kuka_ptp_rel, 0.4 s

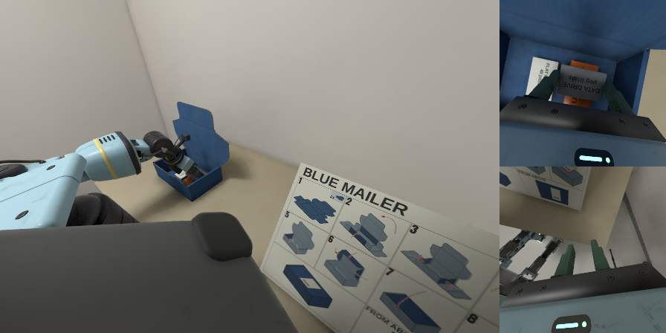R joints 152 59 -85 136 -69 92 30, 366 -214 265, 24 9 -97, 74 -66 12, 31. L joints 133 131 -106 115 -104 57 7, 274 667 46, 47 18 -86, 35 -94 0, 84. Torso joints 344. Base. Head 59 36. Camera 180 75 480, 42 69 -59, 86 -52 0

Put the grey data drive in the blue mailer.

L: PTP_REL {A1 -0.01, A2 -0.03, A3 -0.38, A4 -0.06, A5 -0.21, A6 -0.35, A7 0.08}
L: GRIP(97.9)
